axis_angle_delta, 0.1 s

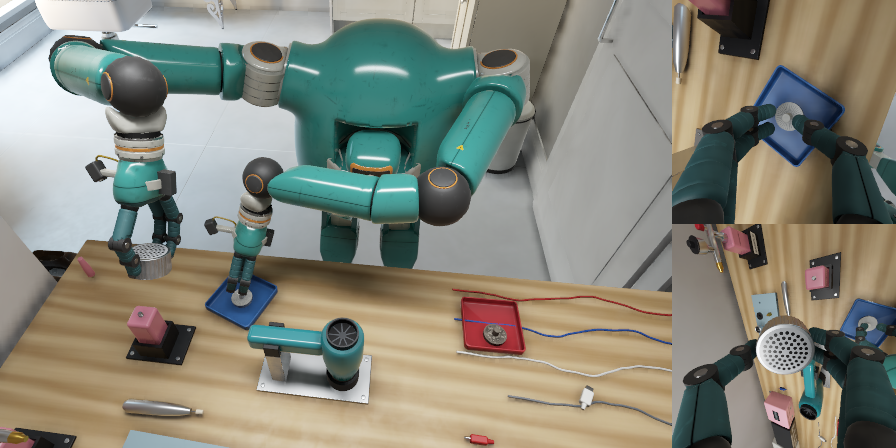R 489 -311 283, 44 -6 -90, -89 11 -44, 49, tips 0 -33 145, 12 33 146, -12 33 146. L 371 -251 60, 32 -28 -91, -95 -15 -28, 18, tips 0 18 145, 12 -17 147, -12 -18 147. Base. Camera 844 4 770, -67 -8 -74, -10 99 -2

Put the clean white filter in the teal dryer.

right position: 0.0 0.0 0.0; gripper: 3.4; thumb: 0.0 3.3 -1.2; index: 0.0 -2.7 -0.8; middle: 0.0 -2.7 -0.8
left position: 0.4 -0.4 -1.9; rotation: -0.99 0.03 -0.12 0.3; gripper: 1.8; thumb: 0.0 0.0 0.0; index: 0.0 0.0 0.0; middle: 0.0 0.0 0.0
base: 0.0 0.0 0.0
